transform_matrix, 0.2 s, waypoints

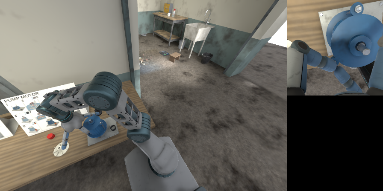R 390 382 144, 3 -5 -100, -80 -60 1, 2, tips 0 -10 127, 121 0 140, 0 11 128, -122 0 140. Base. Camera 13 132 734, 62 -27 -74, -39 -92 0
matrix: 0.595 -0.803 0.027 0.390 -0.802 -0.595 -0.046 0.382 0.053 0.006 -0.999 0.144; gripper: 0.002; thumb: 0.000 -0.010 0.127; index: 0.121 0.000 0.140; middle: 0.000 0.011 0.128; ring: -0.122 0.000 0.140
base: 0.000 0.000 0.000

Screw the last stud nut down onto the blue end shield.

matrix: 0.595 -0.804 0.026 0.390 -0.802 -0.595 -0.046 0.382 0.053 0.006 -0.999 0.140; gripper: 0.000; thumb: 0.000 -0.008 0.125; index: 0.122 0.000 0.140; middle: 0.000 0.006 0.125; ring: -0.121 0.000 0.140
